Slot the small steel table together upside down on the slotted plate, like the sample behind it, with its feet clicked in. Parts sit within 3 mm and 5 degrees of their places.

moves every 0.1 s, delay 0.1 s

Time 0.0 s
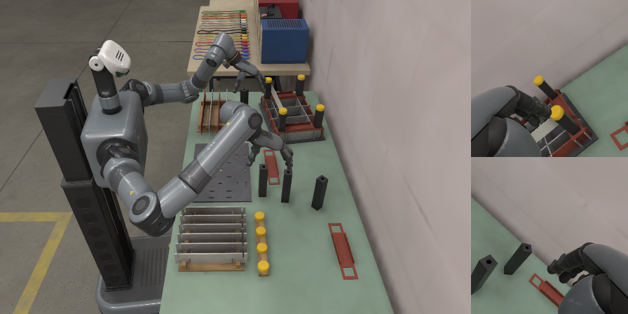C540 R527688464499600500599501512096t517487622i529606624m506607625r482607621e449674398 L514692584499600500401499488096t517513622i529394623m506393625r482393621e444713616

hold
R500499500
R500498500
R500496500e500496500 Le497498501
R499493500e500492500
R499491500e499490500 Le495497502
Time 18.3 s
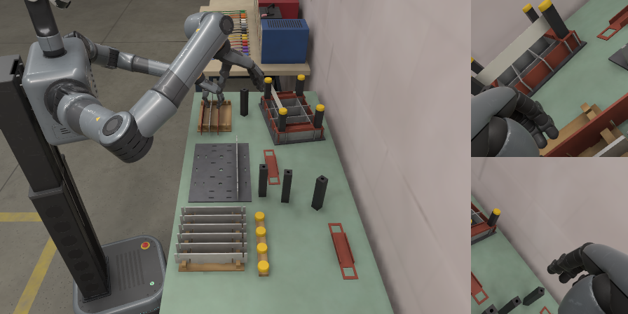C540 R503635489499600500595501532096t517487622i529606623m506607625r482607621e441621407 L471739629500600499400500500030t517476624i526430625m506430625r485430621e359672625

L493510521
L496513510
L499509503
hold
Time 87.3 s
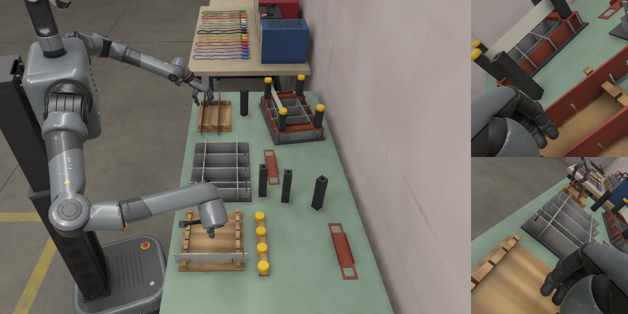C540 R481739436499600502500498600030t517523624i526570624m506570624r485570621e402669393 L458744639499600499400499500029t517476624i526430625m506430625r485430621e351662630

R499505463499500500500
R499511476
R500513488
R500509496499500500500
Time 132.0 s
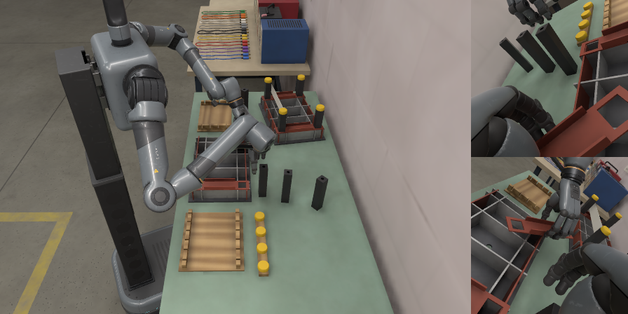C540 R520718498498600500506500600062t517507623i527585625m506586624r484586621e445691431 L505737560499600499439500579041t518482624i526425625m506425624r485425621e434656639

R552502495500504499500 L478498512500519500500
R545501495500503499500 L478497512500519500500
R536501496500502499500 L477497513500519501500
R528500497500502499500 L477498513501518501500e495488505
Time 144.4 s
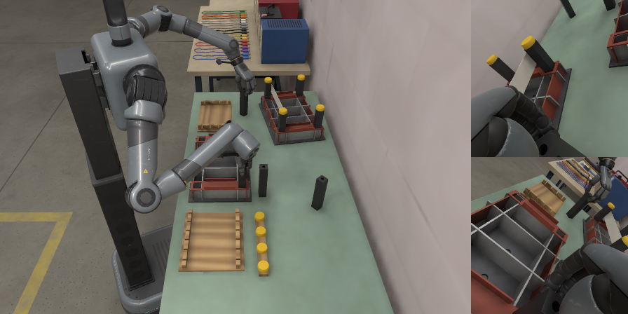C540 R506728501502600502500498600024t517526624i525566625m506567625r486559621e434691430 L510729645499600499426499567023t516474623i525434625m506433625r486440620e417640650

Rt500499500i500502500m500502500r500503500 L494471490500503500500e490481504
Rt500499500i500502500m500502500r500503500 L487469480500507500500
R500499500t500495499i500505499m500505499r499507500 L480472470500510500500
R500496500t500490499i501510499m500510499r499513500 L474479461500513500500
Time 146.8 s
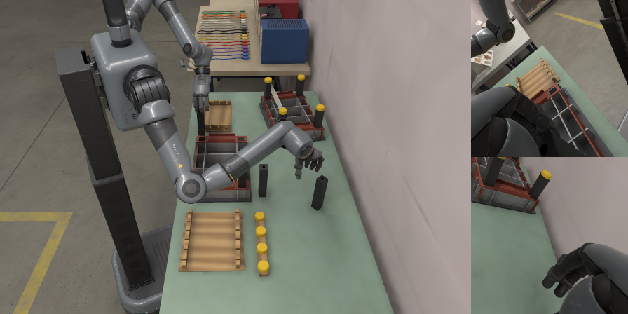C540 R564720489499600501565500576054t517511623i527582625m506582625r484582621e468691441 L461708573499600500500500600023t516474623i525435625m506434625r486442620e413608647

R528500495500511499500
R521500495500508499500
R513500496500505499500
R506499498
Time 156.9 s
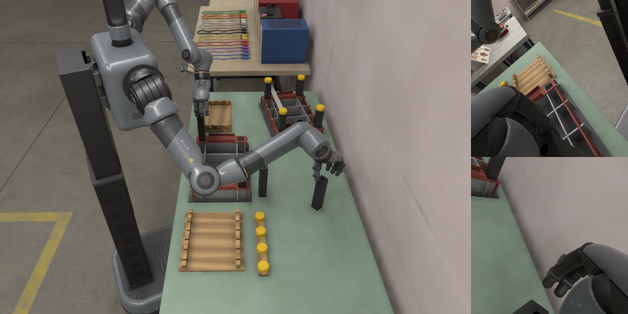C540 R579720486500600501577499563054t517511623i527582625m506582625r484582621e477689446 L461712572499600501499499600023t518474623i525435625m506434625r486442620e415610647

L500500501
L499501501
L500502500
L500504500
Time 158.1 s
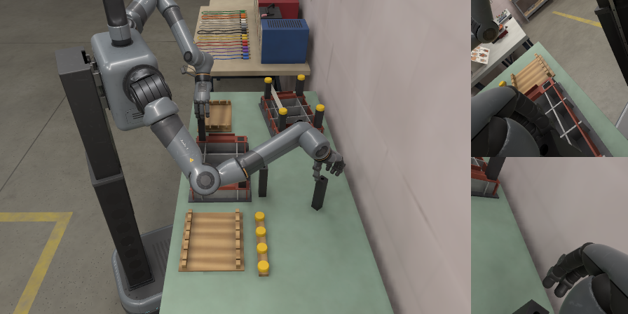C540 R579720486500600501577499563054t517511623i527582625m506582625r484582621e477689446 L461715573499600500500500600023t518474623i525435625m506434625r486442620e416612647

hold
L499499498t505462484
hold
L500500499
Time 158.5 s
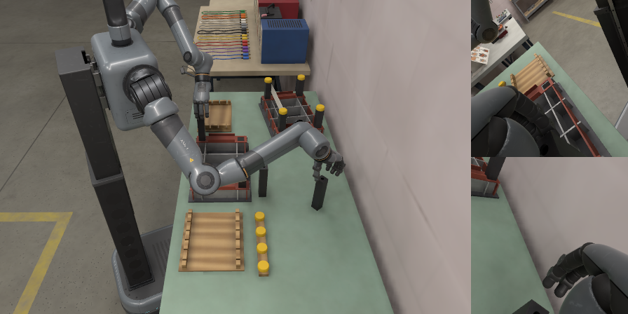C540 R579720486500600501577499563054t517511623i527582625m506582625r484582621e477689446 L461715573499600500500500600023t517474623i525435625m506434625r486442620e417611647

L501500499
hold
hold
hold
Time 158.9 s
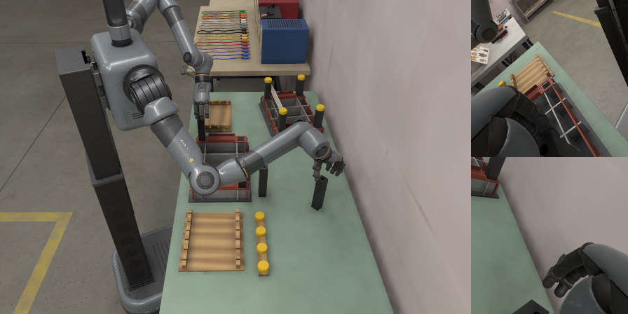C540 R579720486500600501577499563054t517511623i527582625m506582625r484582621e477689446 L461716573499600500500500600023t517474623i525435625m506434625r486442620e418611647

L499501500
L499502501
L500502500
hold
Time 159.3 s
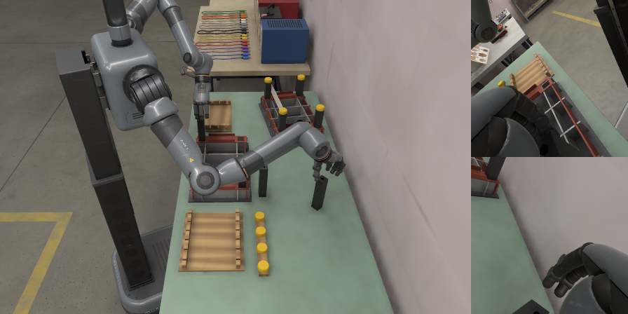C540 R579720486500600501577499563054t517511623i527582625m506582625r484582621e477689446 L461716573499600500500500600023t517474623i525435625m506434625r486442620e418611647

hold
hold
L500506500
L500513500
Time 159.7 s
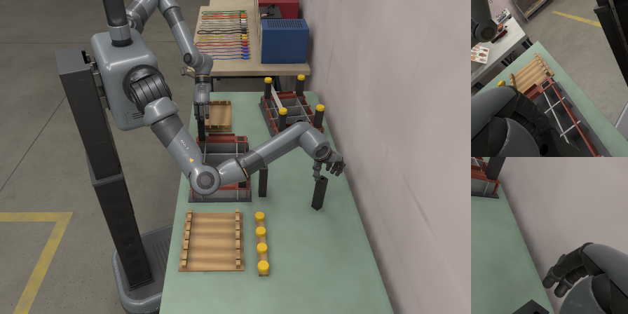C540 R579720486500600501577499563054t517511623i527582625m506582625r484582621e477689446 L461717573499600500500500600023t517474623i525435625m506434625r486442620e418611647

L500516500
L501516500
L500515500
L500513500
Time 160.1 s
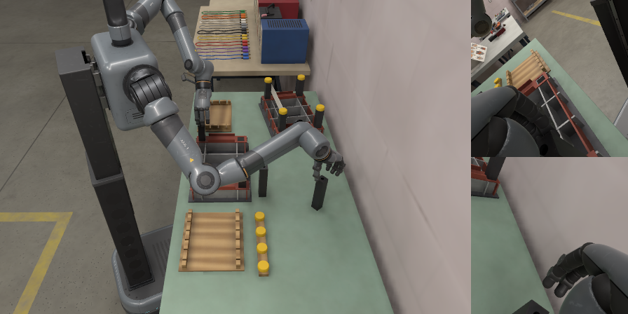C540 R579720486500600501577499563054t517511623i527582625m506582625r484582621e477689446 L461724573499600500500500600023t517474623i525435625m506434625r486442620e422615647

L499509500e508502497
L500506500e507500497
Le502500499
hold
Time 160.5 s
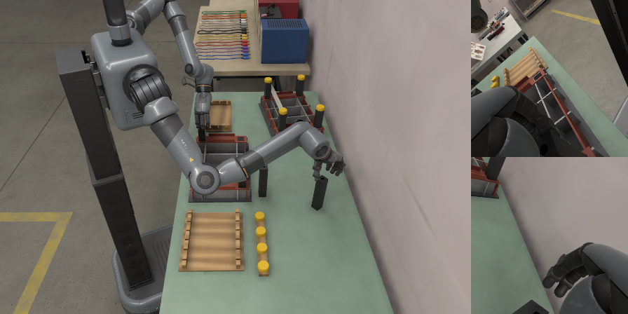C540 R579720486500600501577499563054t517511623i527582625m506582625r484582621e477689446 L461728572499600500500500600023t517474623i525435625m506434625r486442620e425617646

hold
hold
R500509500t500504500i500497500m500497500r500497500 L500501500
R499519500500499500500t500506500i500495500m500495500r500495500
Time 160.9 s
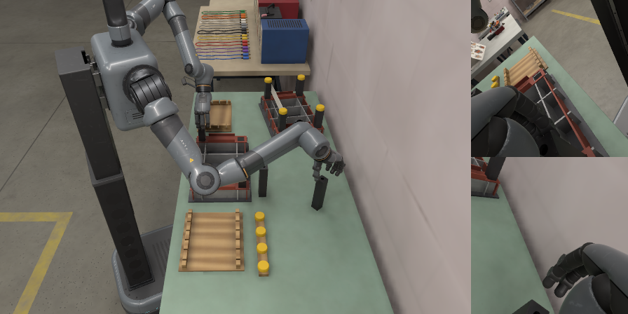C540 R579720486500600501577499563054t517511623i527582625m506582625r484582621e477689446 L461728573499600500500500600023t517474623i525435625m506434625r486442620e425617646

R499522500t500506500m500495500
R500518500t500504500i500495500m500495500r500495500
R500512500t500504500i499495500m500495500r500495500
R500508500i499494500m500495500r500494500
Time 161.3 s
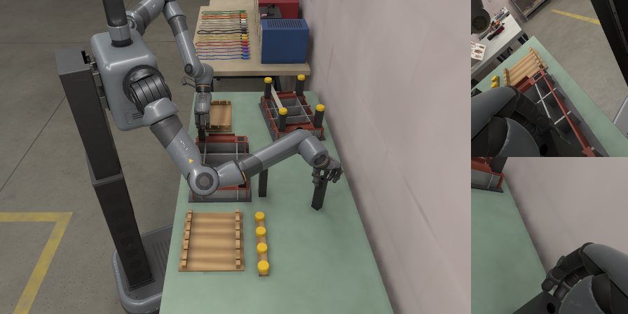C540 R578728486500600501577499564042t517517623i526576625m506575625r485576621e476691447 L461728573499600500500500600023t517474623i525435625m506434625r486442620e425617646

R500503500t500504500i499494500m500495500r501494500
Ri499494500m500495500r501494500
Rt500504500i499494500m500495500r501494500
Rt500504500i499494500m500495500r501494500
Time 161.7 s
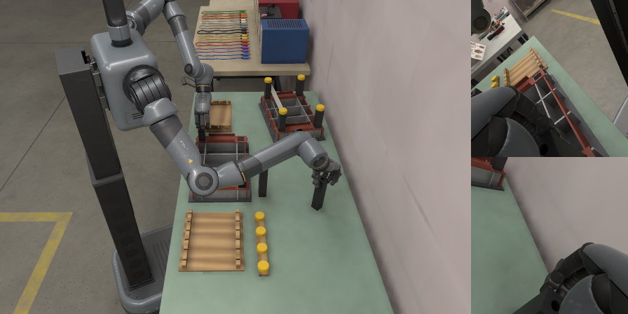C540 R578730486500600501577499564032t517521623i526569625m506570625r485569621e475691447 L461728573499600500500500600023t517474623i525435625m506434625r486442620e425617646

Ri499493500m500495500r501494500
Rt500501500i500497499m500499500r500494500
Rt501516496i499491496m500497498
Rt503531490i499483494m500493497
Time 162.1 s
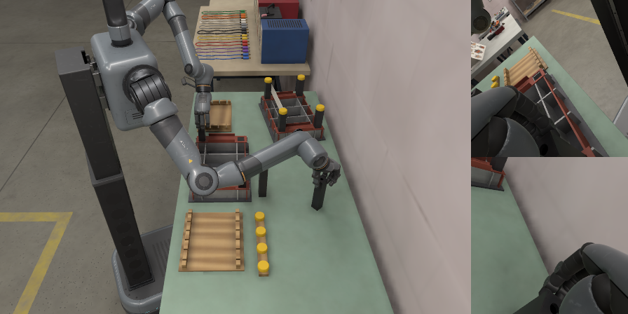C540 R578729486500600501577499564027t517522624i525565625m506566625r486561621e475691447 L461728573499600500500500600023t517474623i525435625m506434625r486442620e425617646

Rt505541483i498477491m500489495
Rt506538484m500488495
R500498500t506538484i498474490m500486495r500498500 Lt503471490i498519493m500512495
R500492500 Lt501490498i500507499m500504499
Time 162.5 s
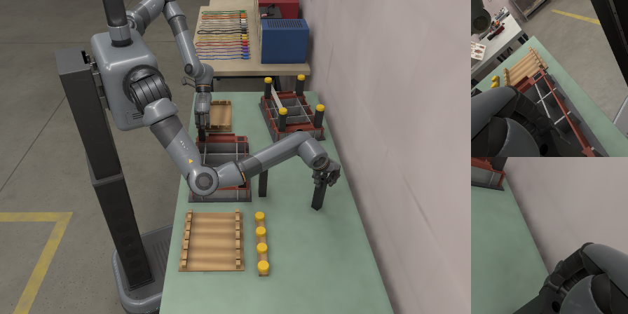C540 R578730486500600501577499564024t515526623i525565625m506567625r486559621e475691447 L461728573499600500500500600023t517474623i525435625m506434625r486442620e425617646

R499484501m500485494 L501500500t500501500i500499500m500499500r500499500
R495478507500498500500 Lt500501500i500499500m500499500r500498500
R488476515500495501500 L500500501t500501500i500498500m500498500r500497500
R479480527500492500500 Lt500501500i500498500m500498500r500497500
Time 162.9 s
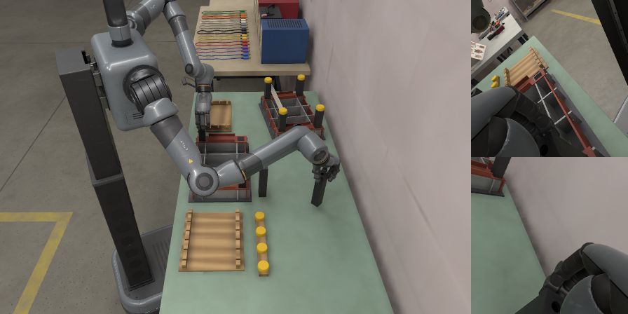C540 R577723488500600501575499566024t514526623i525565625m506567625r486557621e476691446 L461728572499600500500500600028t517477624i525433625m506433625r486440620e425617646

R471485536500490500500t508538484e492507504 L499499500t500504499i501495499m500495499r499493500
R466489540500489500500 L499496500t500508499i501490499m500490499r499486500
R466489541500488500500 L499491500t500511500i501487500m500487500r498481501
R466490541500488501500 L499482500m500491500r499487501
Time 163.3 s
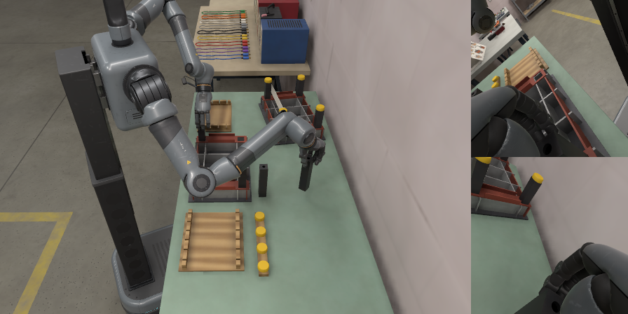C540 R564717503500600501565499576023t515526623i525565625m506567625r487557621e473693447 L461727573499600500500500600041t517483623i526425625m506425624r485429621e424616646

R466489542500488501500 L501473502t500504501r499493500
R466489541500488500500 L509469512i500499500
R466488541500488500500 L515471522
R467489541501489501500 L518480527500500501500r500499500e486496503
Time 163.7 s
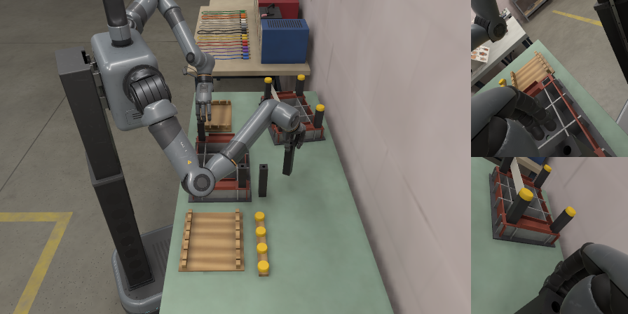C540 R552713519500600501552500585023t515526623i525565625m506567625r487557621e472694449 L463717575500600500500500600054t517489624i527418625m506418625r484419621e417613647

R467489542501489501500t509538484 L519489528e495498501
R467490541500488500500 L517492523
R467490540500488500500 L512493516
R466489541500488500500e507504520 L506495508
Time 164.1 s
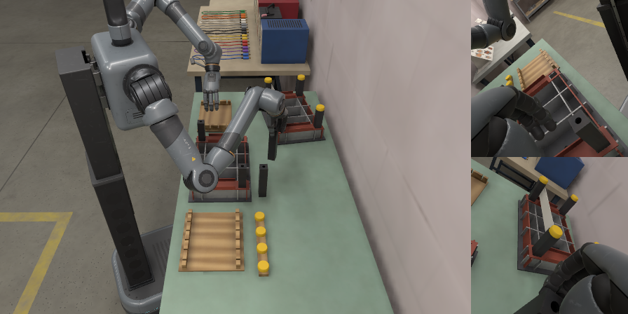C540 R536708538500600501535500594023t517525623i525565625m506566625r487557621e473695454 L471710586499600500500500600054t517489624i527418625m506418625r484418621e413612649

R466488541500488500500
R466489541500488501500
R466491541501489501500
R466494541501489500500
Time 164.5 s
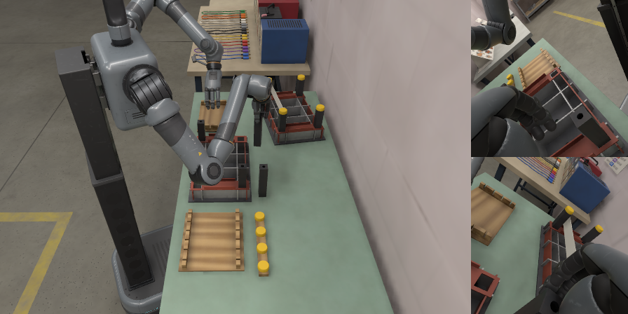C540 R521704556499600500518500598023t518525623i525565625m506566625r487557621e477696463 L472710588499600500500500600054t517489624i527418625m506418625r484418621e412612649

R467497540500489500500
R471502535500490500500
R477507528501492500500
R486511516501495500500
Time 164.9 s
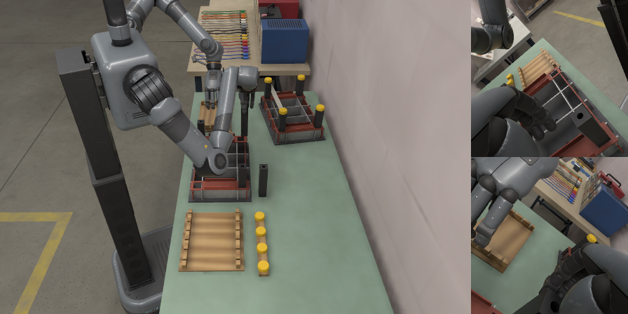C540 R507704572500600500502500600023t518525623i525565625m506565625r487557621e480696473 L472710588499600500500500600054t517489624i527418625m506418625r484418621e413612649

R494514506
R499510501
hold
hold
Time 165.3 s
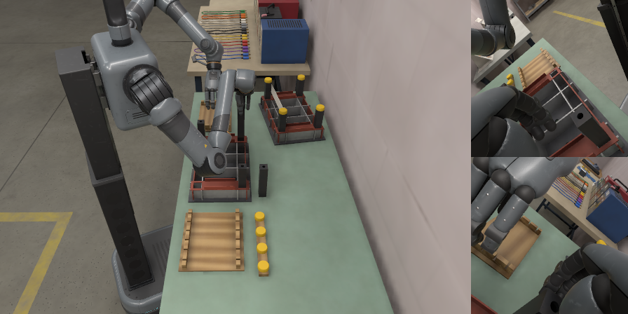C540 R505709575500600501499499600023t518525623i525565625m506565625r487557621e479697474 L472710588499600500500500600054t517489624i527418625m506418625r484418621e412612649

Rt505539483i498474489
hold
R499503499501499501500
R499507499
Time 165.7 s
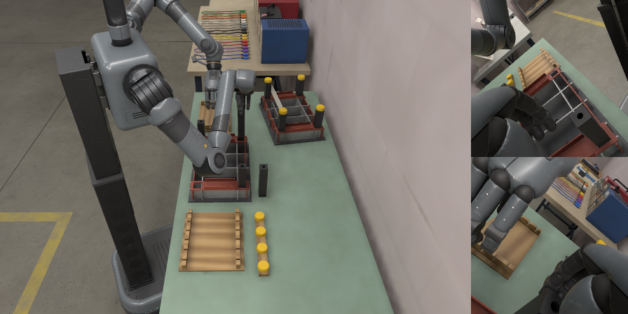C540 R505709575500600501499499600023t517525623i525565625m506566625r487557621e479697474 L472710588499600500500500600054t517489624i527418625m506418625r484418621e413612649

R499507500501499500500
R499505500
R500503500
R500503500
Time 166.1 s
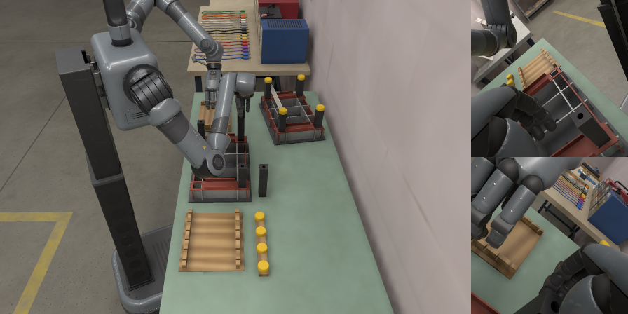C540 R505712575499600502498498600023t517525623i525565625m506566625r487557621e478698473 L472710588499600500500500600054t517489624i527418625m506418625r484418621e412612649

R499504500
R499504500
R499503500
R499502500
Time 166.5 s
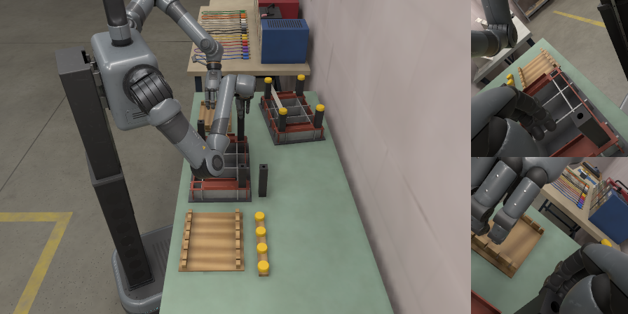C540 R505714575499600502498498600023t517525623i525565625m506566625r487557621e477698473 L472710588499600500500500600054t517489624i527418625m506418625r484418621e412612649

R500503500e497502502
R500503499
hold
hold
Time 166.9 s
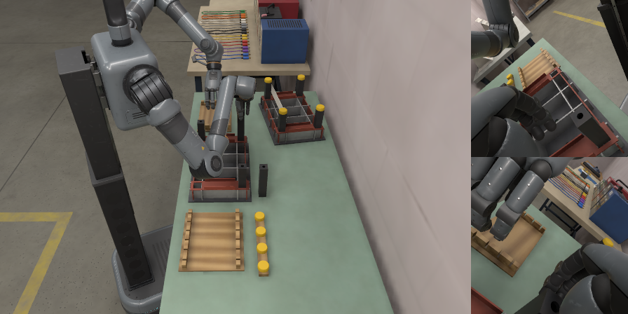C540 R505715575499600502498498600023t517525623i525565625m506566625r487557621e476699473 L472710588499600500500500600054t517489624i527418625m506418625r484418621e412612649

hold
R500506500
R500513500
R500517500
R499516500
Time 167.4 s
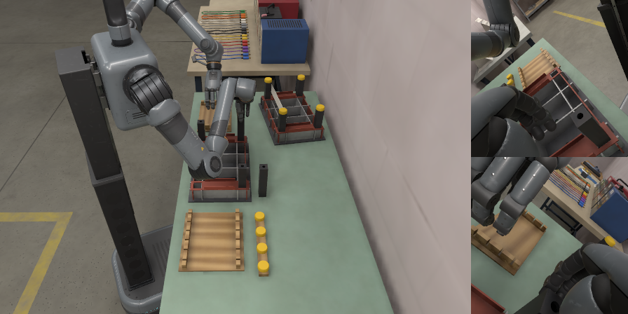C540 R505718575499600502498498600023t517525623i525565625m506566625r487557621e475699472 L472710588499600500500500600054t517489624i527418625m506418625r484418621e412612649

R499515500
R499512500
R500509500
R500507500
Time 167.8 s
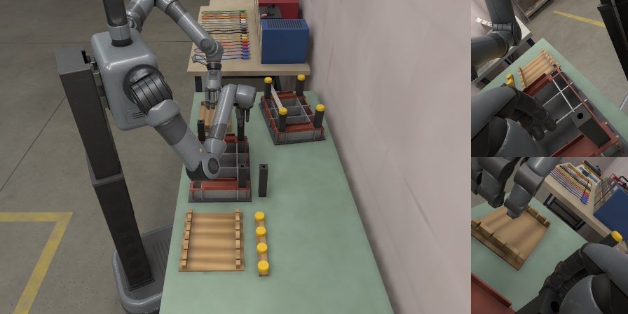C540 R505725576499600502498498600023t517525623i525565625m506566625r487557621e473700471 L472710588499600500500500600054t517489624i527418625m506418625r484418621e412612649

hold
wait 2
R499500500t505531489i498477491m500487495
Rt503519496i499492499m500494498r500497497
Rt502499503i501514503m500512502r501484483
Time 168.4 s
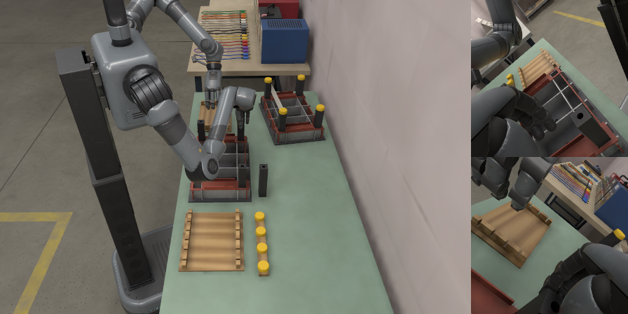C540 R505727576499600502498498600024t517525623i525565625m506566625r487557621e473700471 L472710588499600500500500600054t517489624i527418625m506418625r484418621e412612649

R500500499t500472501i503535500m500527502r501481464
Rt499462498i503530499m500532500r500489456
Rt499468496i502520497m500524499
Ri501512496m500516497r500501485
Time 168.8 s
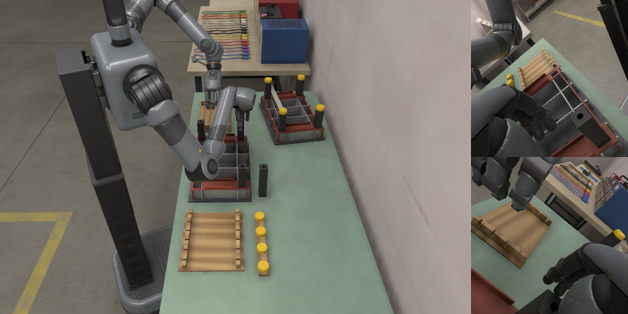C540 R504727575499600502498498600073t517502625i528595627m506590627r488538584e473700471 L472710588499600500500500600054t517489624i527418625m506418625r484418621e412612649

Rm500509498r500500494
Rr500501496
Rr500501497
hold
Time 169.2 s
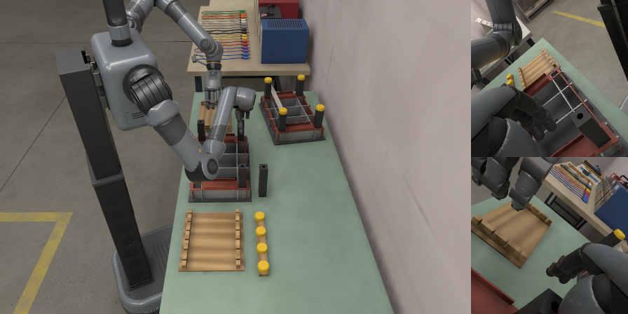C540 R505727575499600502498498600096t516487622i529602625m506607624r487539568e473700471 L472710588499600500500500600054t517489624i527418625m506418625r484418621e412612649

hold
hold
hold
R500496500t500505501i500497500m500494500
R500491500t500510502i499492500m500489500
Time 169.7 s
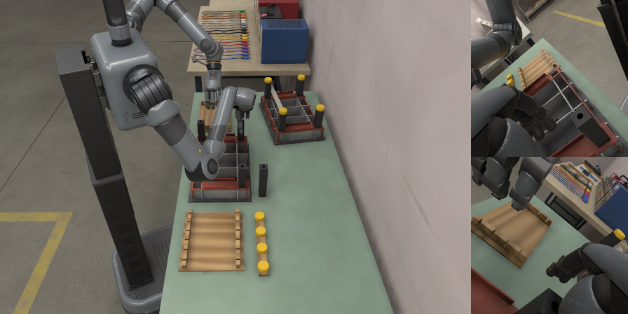C540 R505727575499600502498498600096t516487622i529602625m506607624r487540567e473700471 L472710588499600500500500600054t517489624i527418625m506418625r484418621e412612649

R502482498t500514501i499491499m500488500
R505476494500501500500t500511501i499493498m500488500 L502500500500499500500
R513474484500504501500i499493499m500488500 L512501497500498500500
R523477472500508501500m500495500 L524503493500496500500
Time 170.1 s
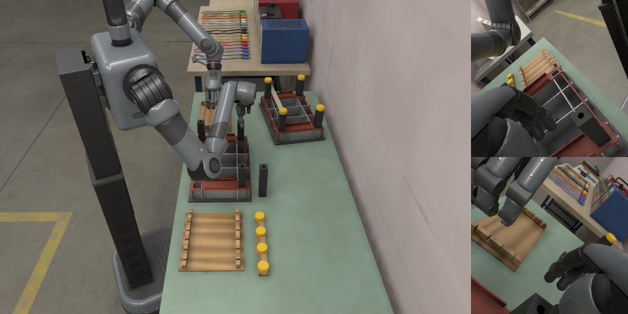C540 R505720574499600502498498600076t516500625i528591625m506593624r487540567e475699471 L472710588499600500500500600054t517489624i527418625m506418625r484418621e413612649

R530484464500510500500t500503498i499495500m500495500e499497482 L536505489500494500500
R533490460499510500500t500499499i500499500m500499500e497498480 L545506487500492500500
R533495459499510500500t500508500i499493500m500492499r500500499 L550506487500491500500
R533498460499510500500t500502500i500499500m500498500r500501500 L551507487500490500500e537507483
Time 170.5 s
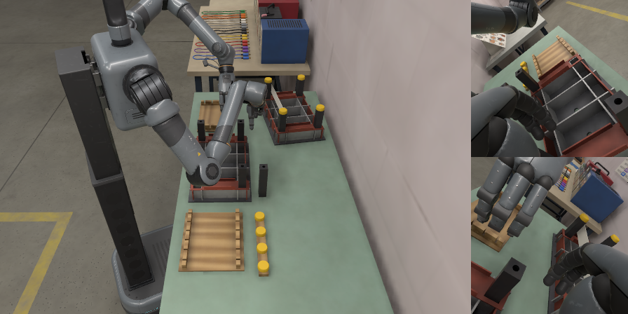C540 R519712558499600502514498599065t517504624i527585625m506586624r487540567e475698463 L489712583498600500490500599054t517489624i527418625m506418625r484418621e425615645

R533499460499511500500t500503500i500498500m500499500 L552507487500490499500e537508480
R533498460499511500500t500502500i500502500m500502501r500500501 L552506487500491499500e536511478
R533496460499510500500 L552506486500491499500
R531493463500510500500m500501500 L552507486500490499500
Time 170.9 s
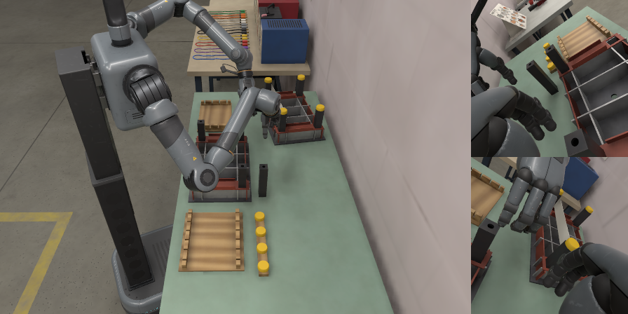C540 R533712541499600502529499596058t517508624i527583625m506584625r487540567e473696455 L511715578498600500476499597054t517489624i527418625m506418625r484418621e441619637

R526493468500509500500 L551507487500490499500
R521495474499507500500 L548506488500491499500e528515471
R516496481499505500500 L541505490500493499500
R512497485500504500500 L534505492501494499500
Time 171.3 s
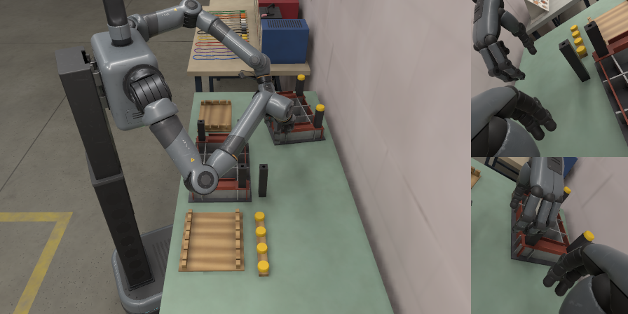C540 R543710529499600501540499592058t517509624i527584625m506584624r487540567e474693450 L530718572498600500465499594054t517489624i527418625m506418625r484418621e454627625

R506498492 L526504494501495499500
R502499498 L519502496500496498500
L510501499
L503500500
